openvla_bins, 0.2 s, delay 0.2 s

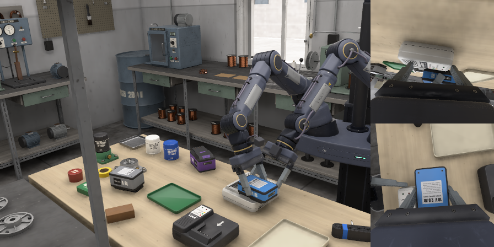R 235 208 1200, 34 94 -2, -75 26 -60, 75. L 281 190 1273, -52 85 -9, 64 32 -70, 97. Base. Camera 676, -6 -94 -33

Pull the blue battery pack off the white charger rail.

129 128 127 128 128 128 150 128 128 128 128 128 128 227 128 128 128
